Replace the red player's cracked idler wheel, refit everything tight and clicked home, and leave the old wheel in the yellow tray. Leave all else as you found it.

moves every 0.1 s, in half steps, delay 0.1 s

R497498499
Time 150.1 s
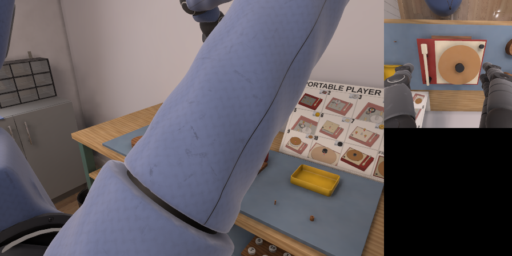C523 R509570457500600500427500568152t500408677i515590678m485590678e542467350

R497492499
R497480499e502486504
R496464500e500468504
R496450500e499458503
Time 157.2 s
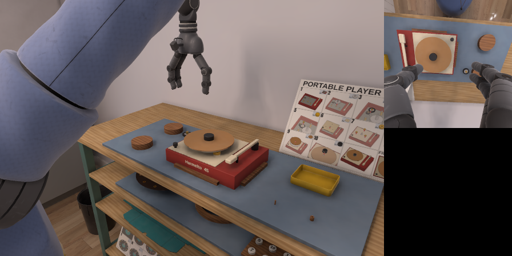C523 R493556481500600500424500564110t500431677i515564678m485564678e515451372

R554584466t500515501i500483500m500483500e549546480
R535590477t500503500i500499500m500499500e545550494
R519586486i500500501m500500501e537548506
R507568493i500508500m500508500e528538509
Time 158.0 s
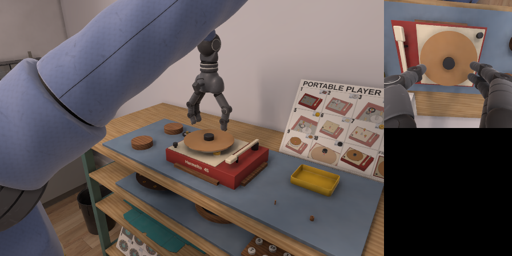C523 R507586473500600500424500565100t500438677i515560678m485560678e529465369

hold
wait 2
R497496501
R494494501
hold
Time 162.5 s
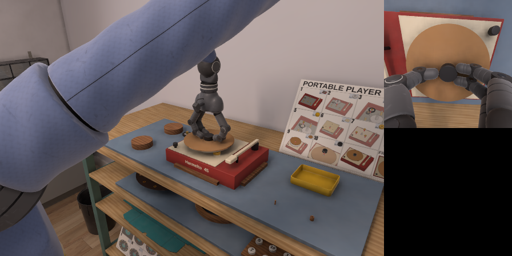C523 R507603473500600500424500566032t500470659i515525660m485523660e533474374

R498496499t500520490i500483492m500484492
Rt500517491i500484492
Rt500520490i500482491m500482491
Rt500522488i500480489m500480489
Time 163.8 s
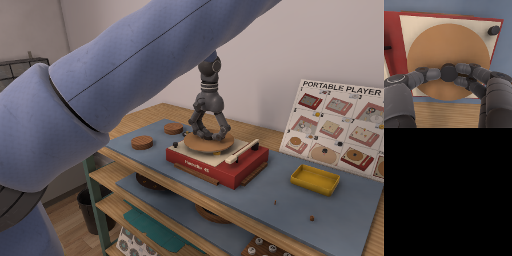C523 R507601473500600500424500566027t500474658i515524660m485523660e533474373

R496490499t500519489i500480489m500481489
R497492501t500516491i500483491m500484491
R498494499t500515493i500484492m500485492
hold
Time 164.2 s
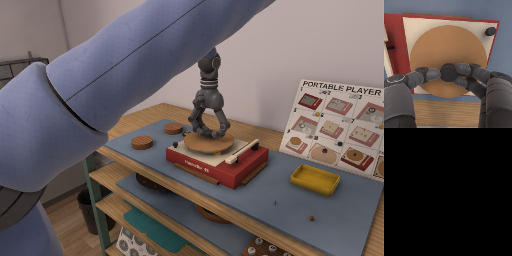C523 R507599473500600500425500566027t500474658i515524660m485523660e532473373

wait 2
R497492501t500512494i500486493m500487493
R497486501t500510495i500488494m500489494
R497480501t500509496i500489494m500490495
R498476496t500508497i500490495m500491496
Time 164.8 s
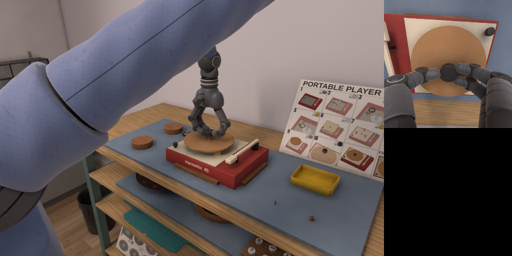C523 R507598473500600500425500566027t500474657i515524660m485522660e532472373

R498476482t500508497i500491495m500492496
R501480462t500507497i500492496e507490464
R505488436m500493496e515494442
R507494415e524500422
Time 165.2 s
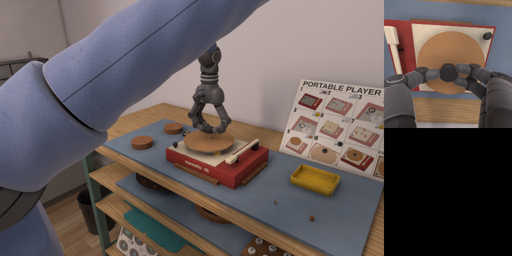C523 R508594469500600500425500566028t500473658i515523660m485522660e532470368

R508498402t500507498e527506410
R509498397t500508497e525508406
R509498397e522510404
R510500396t500509497i500491496m500492497e520516402
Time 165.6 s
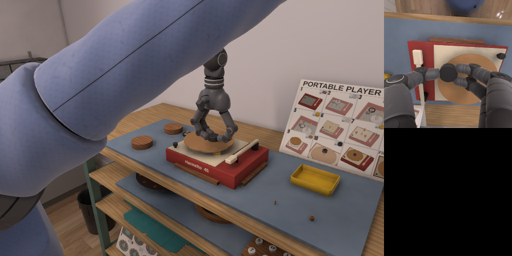C523 R510594449500600501424500566028t500473658i515523660m485522659e537470348

R509508397t500510496i500490495m500491496e520522402
R507522401t500511496e520530410
R506544412e523540426
R506564430e532566445
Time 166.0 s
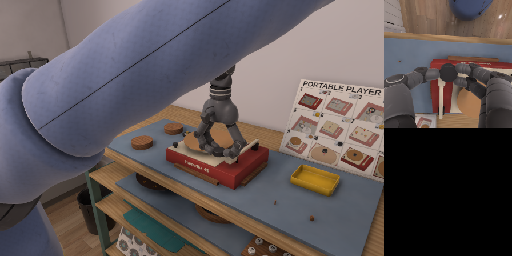C523 R513596427500600501424500566028t500473658i515523660m485522660e542474327

R502576458t500507497i500492496m500493497e541584475
R501578481t500506498i500493497m500494497e533570501
R498562496e521542512
R496542499t500507497i500492496e513526509
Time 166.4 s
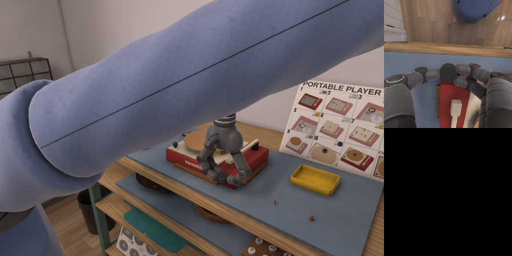C523 R514612417500600500424500566028t500473658i515523660m485522660e549488321

R496520499t500509497i500491496m500492497
Rt500507497i500493496m500494497
hold
hold
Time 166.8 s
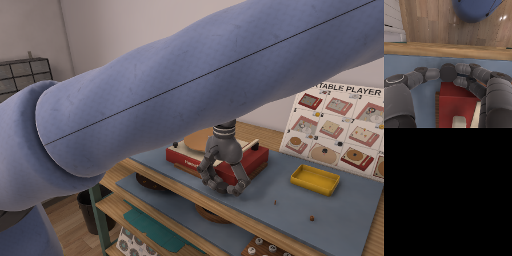C523 R514618417500600500425500566028t500473658i515523660m485522660e550491323

Rt500507498
R497502501
R497506501
R498506499
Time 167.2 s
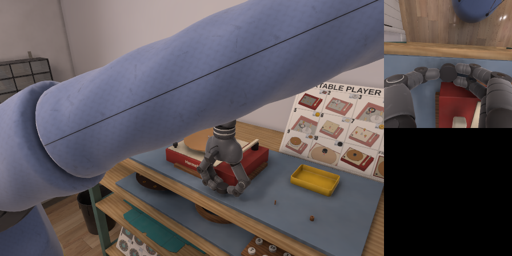C523 R514619417500600500425500566028t500472658i515523659m485522659e550491323

R498506499
R497506501
R497506501
R497504501
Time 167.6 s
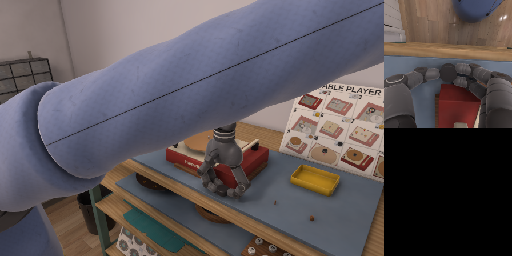C523 R514621417500600500425500566028t500472658i515523659m485522659e551492324

R496506499e510526492
R496506499e513536492
R498508499e513534492
R499494502t500509496i500491496m500493497e498494499
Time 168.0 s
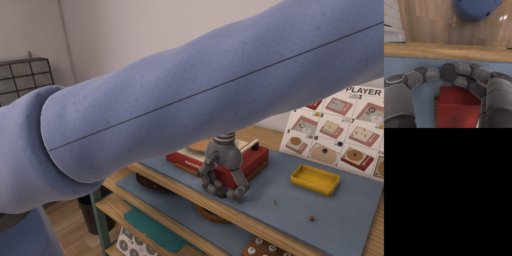C523 R514622416500600500424500565028t500472658i515523659m485522659e552496323

hold
hold
hold
hold
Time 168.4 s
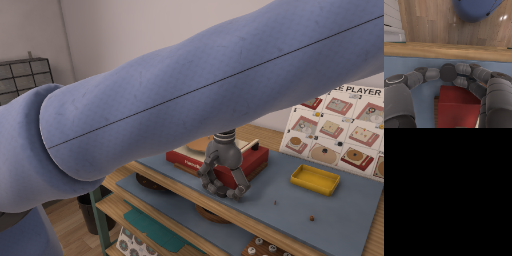C523 R514622417500600500424500566028t500473658i515523659m485522659e552495323

hold
Rt500505498i500495498m500496498
Rt500501500i500499500m500499500
Rt500499500i500501500m500501500
Rt500497500i500503500m500503500
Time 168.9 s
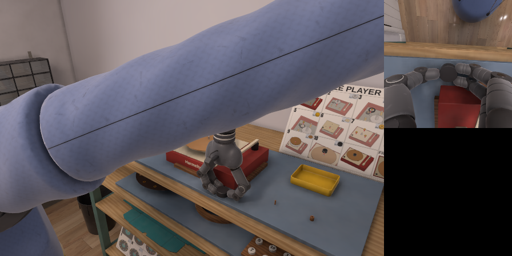C523 R514622417500600500424500566029t500472658i515524660m485522659e552495323

Rt500496500i500504500m500505500
Rt500493501i500507500m500509500
Rt500495500i500506500m500510501
Rt500498500m500510501
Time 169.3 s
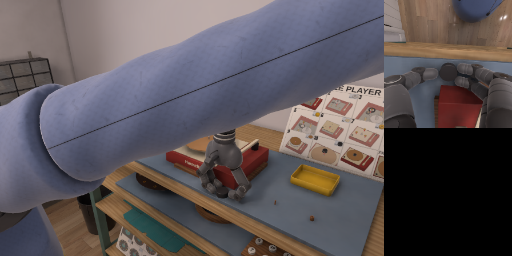C523 R514622417500600500424500566039t500466659i515529660m485527659e552495323

R497496501m500509501
R497490501i500501500
R496480502m500506501
R497470501m500503501
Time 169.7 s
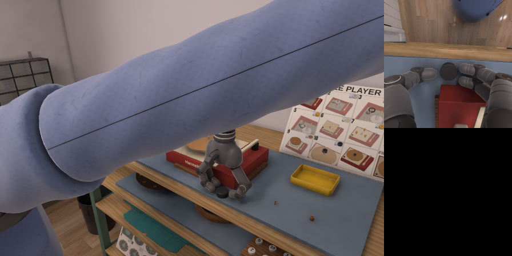C523 R514621417500600500424500566046t500466658i515532660m485536659e551494323

R498458499m500497500
R498446499m500496500e491478482
R494430508500498500500m500496500e484468492
R489414527500490500500e479456505
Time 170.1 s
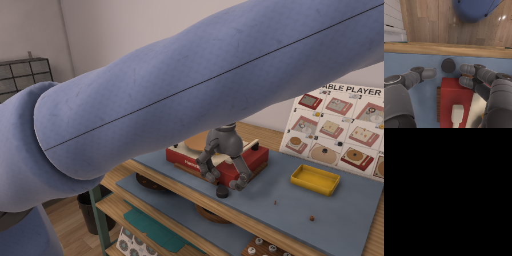C523 R514611417500600500424500565045t500466658i515532660m485534660e550491320

R485418555500480500500e478450536
R476440585497468501500m500499500e480454580
R472468606497460501500e480466607
R470488615500456500500e480476615
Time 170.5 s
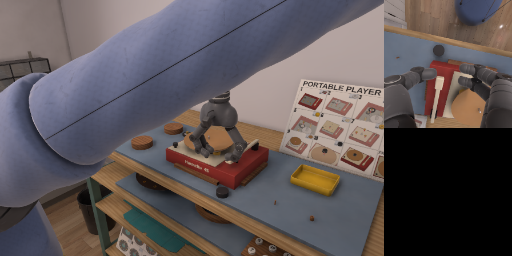C523 R510596431500600500414500551045t500466658i515532660m485533660e545480329

R471496615503456499500e477484612
R469496614503456499500e474488610
R467498613503454499500e471494611
R468498616503454499500e465494609
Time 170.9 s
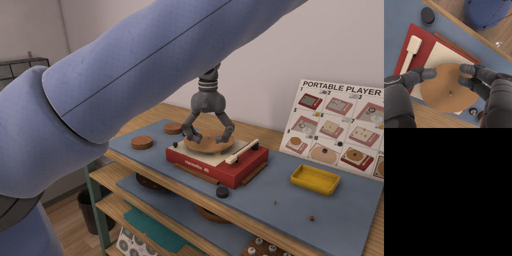C523 R504596456500600499402500520044t500466658i515532660m485533660e539474355

R469498617503456499500e461496609
R469498617503456499500e456498605
R469496617503456499500e452500603
R469498614503456499500e449504601
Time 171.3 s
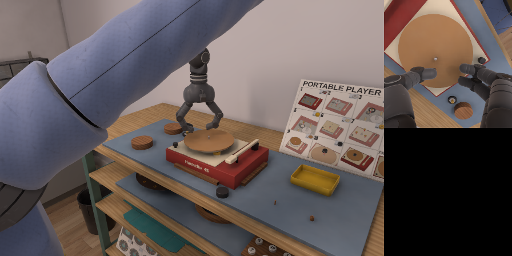C523 R498596481500600499401500486044t500466658i515532660m485533660e529472379

R471498615503456499500e443504599
R469500614503456499500e438506598
R470506612503456499500e436514599
R471520611503456499500e436524599
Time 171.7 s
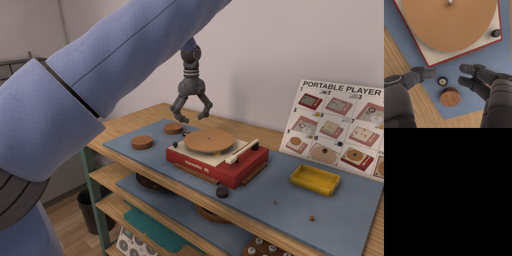C523 R491596506500600499411499454044t500466658i515532660m485533660e516472401

R475540601503462499500e443536592
R481562579503470499500
R488572550503480499500
R494564523
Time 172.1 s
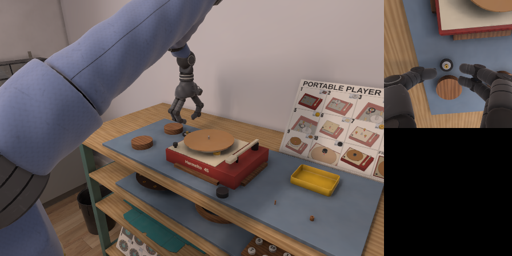C523 R486607526499600499426499433044t500466658i515532660m485533660e503478421

R498542506504498498500
R499518497
hold
R496498499500500500500
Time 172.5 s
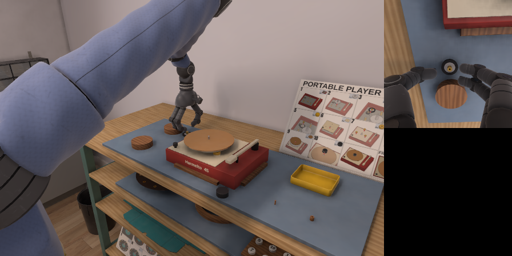C523 R486615527500600500428500431044t500466658i515532660m485533660e503484425

hold
hold
hold
hold
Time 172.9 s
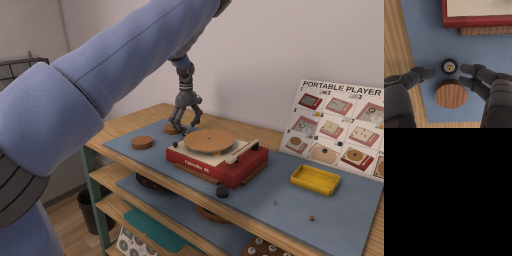C523 R486615528500600500428500431044t500466658i515532660m485533660e503484425

R499496497
R499498497
R499498497
hold
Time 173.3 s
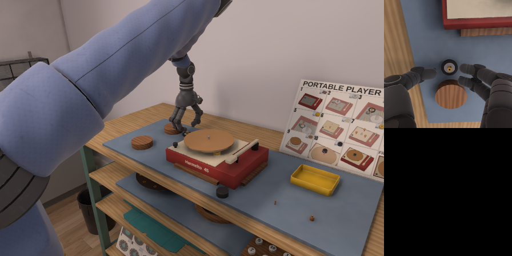C523 R486615527500600500428500431044t500466658i515532660m485533660e503484425

hold
R493510500t500501500
R488522499i500499500m500499500
R490526501
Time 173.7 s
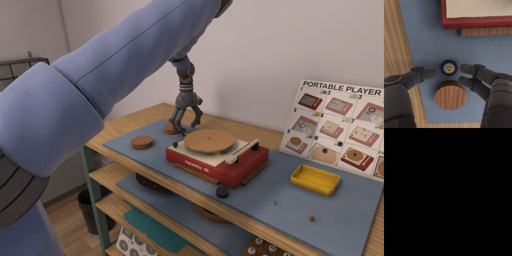C523 R485616527500600500428500431044t500466658i515532660m485533660e503485425

R494522501
R497518501
R498512499
R498506499
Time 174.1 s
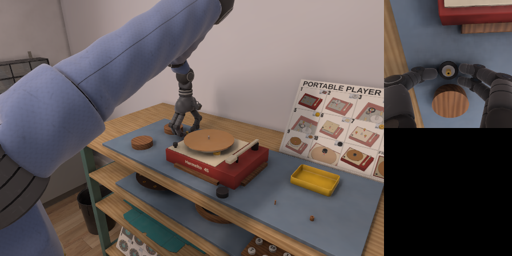C523 R485621527500600500428500431043t500467658i515531660m485532660e504488427

hold
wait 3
Rt500505500i500496500m500496500
Rt500506500m500495500
Ri500495500
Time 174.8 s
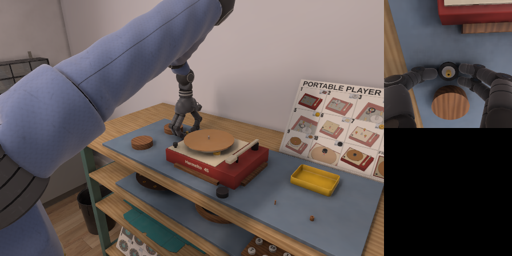C523 R485622527500600500428500431041t500467658i515531660m485531660e504489427

Rt500503500i500495500m500495500
Rt500497500i500500501m500495500
Ri500501500
Rt500500499i500499499m500499499
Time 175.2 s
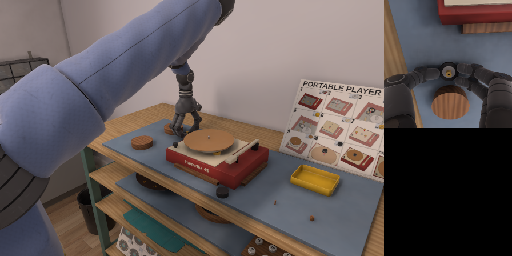C523 R485622527500600500428500431033t500471659i515527660m485526660e504489427

Rt500506498i500495498m500498498
Rt500509497i500493498m500496498
Rt500506499i500495499m500496499
Rt500507498i500494499
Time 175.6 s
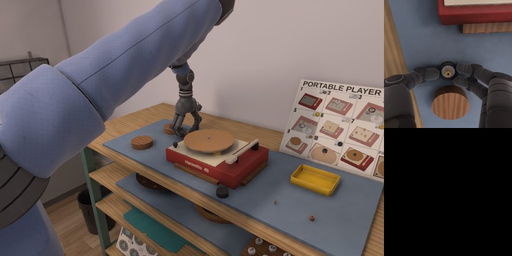C523 R485622527500600500428500431032t500471658i515526660m485524659e504489427

Ri500494498m500495498
Rt500508497i500493498m500494498
hold
Rt500509496i500492497
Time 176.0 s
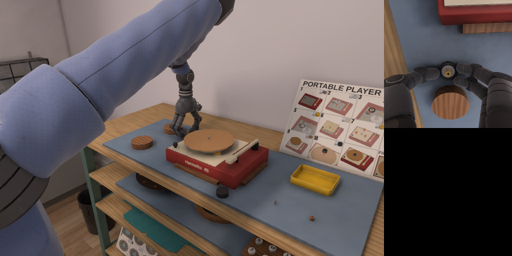C523 R485622527500600500428500431032t500471659i515526660m485524660e504489427

Rt500510496i500491497m500492497
R496494499t500512495
R496488499
R498472499i500490496e492486497
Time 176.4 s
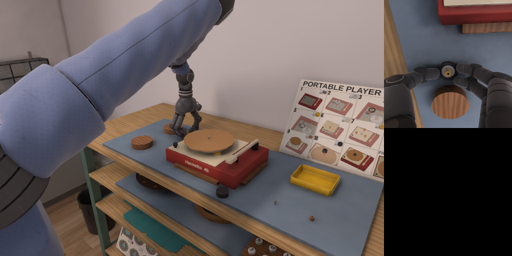C523 R485621527500600500428500431032t500471659i515526660m485524660e504489427

R498454499t500510496i500491497
R502430494500502500500t500508496i500492497m500494497
R507414486500506500500
R521410466500512500500i500493497
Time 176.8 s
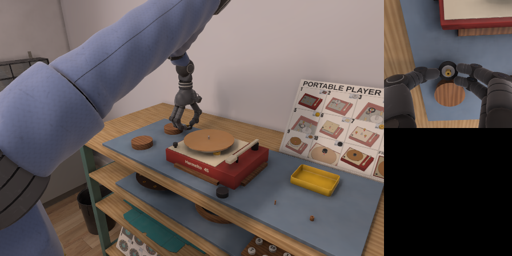C523 R486610526500600500427500432031t500471659i515526661m485524660e503483424

R534418443498518499500i500492497e526454440
R547440423500526500500t500510495m500493497e541464429
R554460413499530502500t500511495i500491496m500492497
R560480408497532501500t500511494i500490496
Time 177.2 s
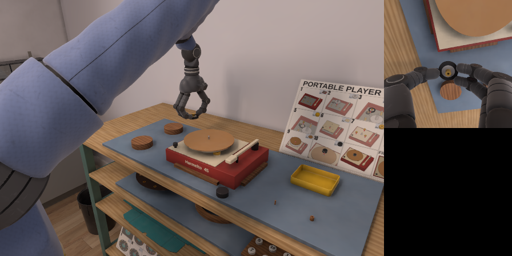C523 R494595513500600501417501444031t500471659i515526661m485524660e509472410

R560490408497532501500
R558498407498532499500e558502418
R557498405498532499500e551500417
R558496404497532501500e548504414
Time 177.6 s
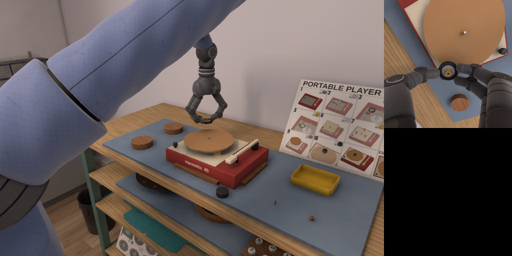C523 R508594493500600501406501465031t500471659i515526661m485524660e523471391

R559496405497532501500e548510412
R559498405498532499500e545512412
R558498407498532499500e542514410
R558498407498532499500e537514409
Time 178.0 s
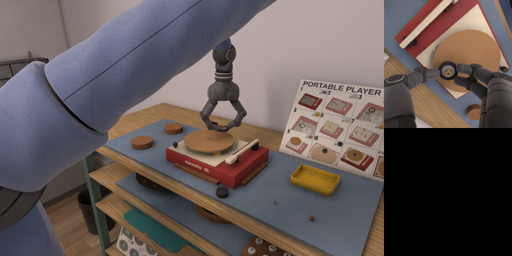C523 R521594472500600501401500489031t500471659i515526661m485524660e533472370

R558498407497532501500e533516409
R558496407497532501500e528516408
R559498405498532499500e525518406
R558498407498532499500e522520406
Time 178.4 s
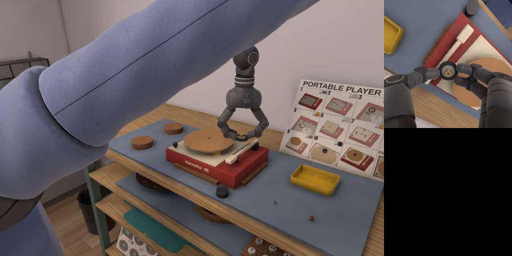C523 R535594452500600500401500513031t500471659i515526661m485524660e540475349

R558500407498532499500e520524410
R558508407498532499500e519530411
R556518410498530499500e517534417
R551540417497528501500e519544426
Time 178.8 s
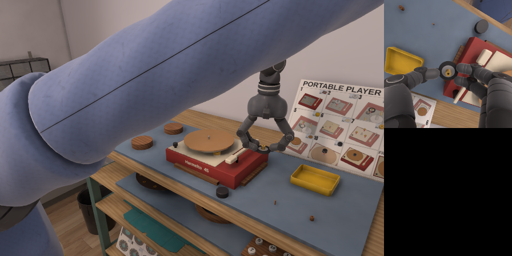C523 R549595432500600500407500537031t500471659i515526661m485524660e545480328

R544558431500524500500e519550443
R530576452498518499500e520550467
R515580474498510499500
R505570489e522554496
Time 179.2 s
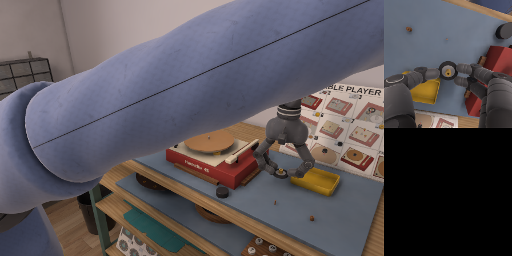C523 R557610419499600500414500551031t500471659i515526661m485524660e549489315

R499548497e521554497
R497524498e513538495
hold
hold
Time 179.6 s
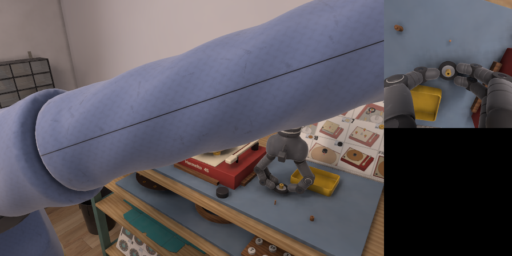C523 R558619417500600500414500552031t500471659i515526661m485524660e552498314

hold
hold
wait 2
R496496502
hold
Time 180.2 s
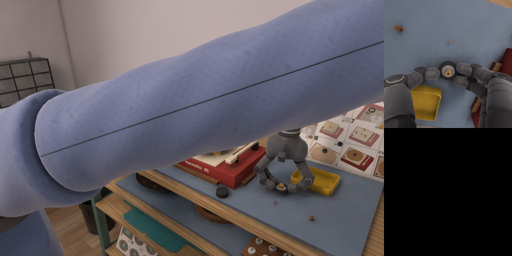C523 R558619418500600500414500551031t500471659i515526661m485524660e552499314

hold
hold
R497498501
R497502501
R497504501
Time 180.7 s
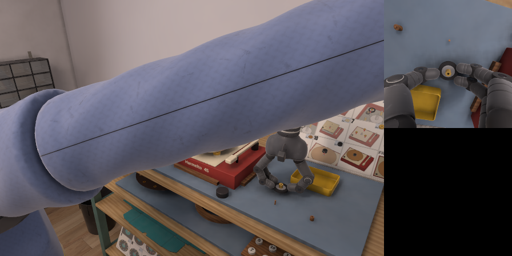C523 R558619418500600500414500551031t500471659i515526661m485524660e552499315

R498506499
R498506499
R496504499
R496504499
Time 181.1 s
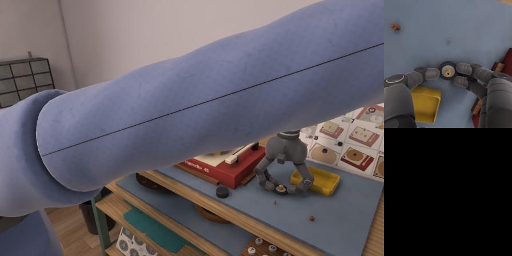C523 R558621418500600500414500551031t500471659i515526661m485524660e553500315

R497504501
R497496501
hold
hold
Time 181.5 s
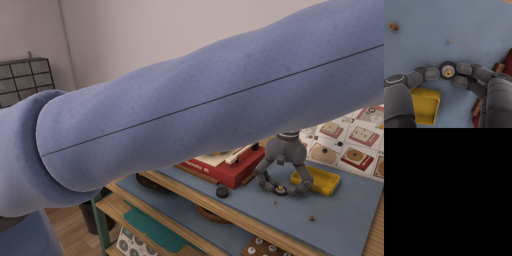C523 R558622418500600500414500551031t500471659i515526661m485524660e553500315

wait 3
Rt500510495i500492496m500493497
R498496499t500504498i500496499m500497499
Rt500499500i500501500m500501500
Rt500498500i500502500m500502500
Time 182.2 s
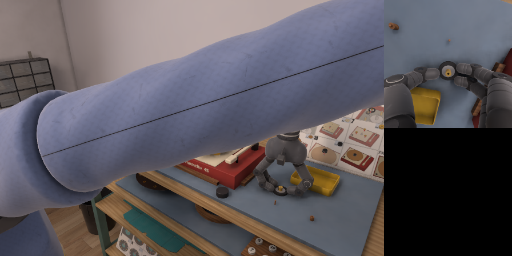C523 R558622418500600500414500551032t500471659i515526661m485524660e553500315

Rt500496500i500504500m500504500
Rt500495500i500505500m500505500
Ri500505500m500507500
Rm500505500
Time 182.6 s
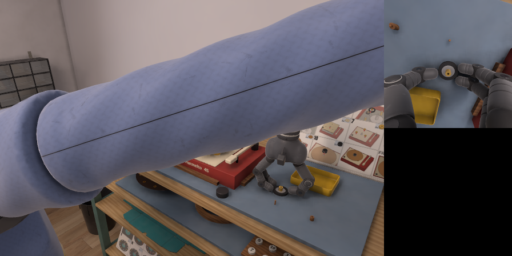C523 R558622418500600500414500551040t500467659i515530661m485528660e553500315

hold
R497492501
R497486501t500501500
R497478501
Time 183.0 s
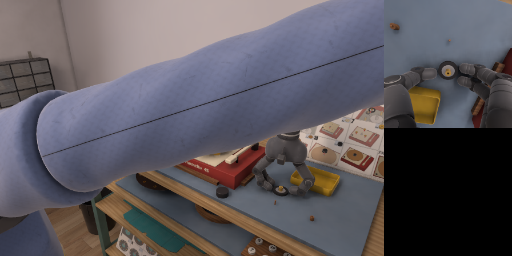C523 R558621418500600500414500551044t500466659i515533661m485532660e553500315

R497470501
R497456501i500499500
R494446501
R487430508500502500500e488470499
